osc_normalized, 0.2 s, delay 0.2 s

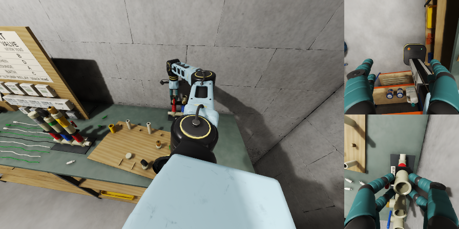R 245 -755 193, -3 -1 -100, 25 -97 0, 28, tips 19 -22 131, 19 22 131, -19 22 131, -19 -22 131. L 292 259 396, 0 0 -100, 0 -100 0, 112, tips 19 66 131, 19 -66 131, -19 -66 131, -19 66 131. Base. Head -74 43. Camera 74 -82 662, 20 -71 -68, -96 -27 0

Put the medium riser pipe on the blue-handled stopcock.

[-0.001, 0.001, 0.103, 0.000, 0.000, 0.000, 0.36, 0.000, 0.000, 0.000, 0.000, 0.000, 0.000, 0.000, 0.000, 0.000, 0.000, 0.000, 0.000, 0.000, 0.000, 0.000, 0.000, 0.000, 0.000, -1.00, 0.000, 0.000, 0.000, 0.000, 0.000, 0.000, 0.000, 0.000, 0.000, 0.000, 0.000, 0.000, 0.000, 0.000, 0.000, 0.000, 0.000]
